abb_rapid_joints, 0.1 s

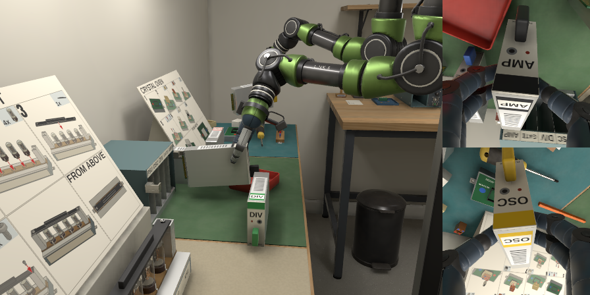R joints 42 -6 112 11 -62 -159, 451 -455 1056, 35 24 -91, -57 82 0, 28, tips 0 -23 144, 12 22 146, -12 22 146. L joints -30 -3 95 -44 -95 -54, 485 104 969, 39 -1 -92, -1 100 -2, 28, tips 0 23 144, 12 -23 146, -12 -23 147. Torso joints 833. Base. Camera 364 1003 1286, 16 -94 -31, -99 -17 -2
T_ROB_R: MoveAbsJ [42.4,-5.7,112.2,11.3,-61.6,-159.1], vmax, fine, tool0;
T_ROB_R: g_MoveTo 28.1;
T_ROB_R: Set_thumb [0.0,-23.1,144.3];
T_ROB_R: Set_index [11.5,22.0,146.4];
T_ROB_R: Set_middle [-11.5,22.1,146.5];
T_ROB_L: MoveAbsJ [-30.3,-2.5,95.1,-44.4,-95.3,-53.7], vmax, fine, tool0;
T_ROB_L: g_MoveTo 28.0;
T_ROB_L: Set_thumb [0.0,22.5,144.5];
T_ROB_L: Set_index [11.5,-22.6,146.5];
T_ROB_L: Set_middle [-11.5,-22.6,146.7];
Set_torso [833.1];
Set_base [0.0,0.0,0.0];

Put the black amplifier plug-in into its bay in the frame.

T_ROB_R: MoveAbsJ [42.6,-5.8,112.3,11.6,-61.7,-159.2], vmax, fine, tool0;
T_ROB_R: g_MoveTo 13.1;
T_ROB_R: Set_thumb [0.0,9.2,129.2];
T_ROB_R: Set_index [11.5,-8.8,132.5];
T_ROB_R: Set_middle [-11.5,-9.8,130.6];
T_ROB_L: MoveAbsJ [-29.0,-2.5,93.8,-43.4,-92.7,-53.7], vmax, fine, tool0;
T_ROB_L: g_MoveTo 13.1;
T_ROB_L: Set_thumb [0.0,-10.6,127.5];
T_ROB_L: Set_index [11.5,8.3,132.5];
T_ROB_L: Set_middle [-11.5,8.3,132.3];
Set_base [0.0,0.1,0.0];
